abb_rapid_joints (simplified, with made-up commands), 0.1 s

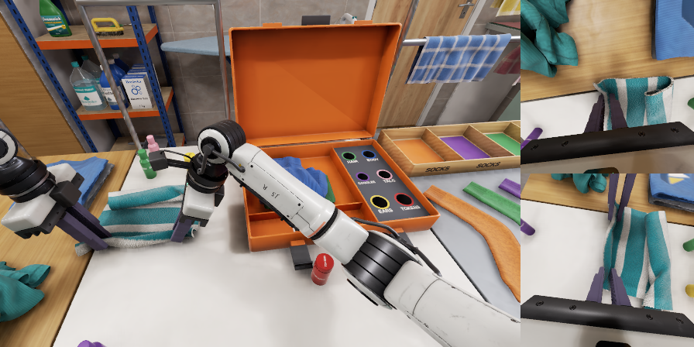R joints 52 -6 -47 76 -127 92 -34, 471 145 820, -2 47 -89, 100 3 0, 15. L joints 49 56 -42 97 80 -98 -58, 467 309 818, 0 -21 -98, 100 2 0, 13. Torso joints 292. Base. Head -5 42. Camera 153 -7 1267, 74 -7 -67, -9 -100 0
T_ROB_R: MoveAbsJ [52.2,-6.3,-47.1,75.6,-127.3,92.1,-34.0], v10, fine, tool0;
T_ROB_R: g_MoveTo 14.9;
T_ROB_L: MoveAbsJ [49.0,55.5,-42.0,96.5,79.8,-97.6,-57.9], v10, fine, tool0;
T_ROB_L: g_MoveTo 13.0;
Set_torso [291.7];
Set_base [0.0,0.0,0.0];
Set_head [-5.0,42.1];

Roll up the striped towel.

T_ROB_R: MoveAbsJ [52.4,-6.4,-47.1,75.0,-127.3,92.0,-34.2], v30, fine, tool0;
T_ROB_R: g_MoveTo 13.3;
T_ROB_L: MoveAbsJ [49.3,55.2,-42.1,96.1,79.7,-97.7,-58.0], v20, fine, tool0;
T_ROB_L: g_MoveTo 10.4;
Set_base [-0.1,-0.1,0.0];
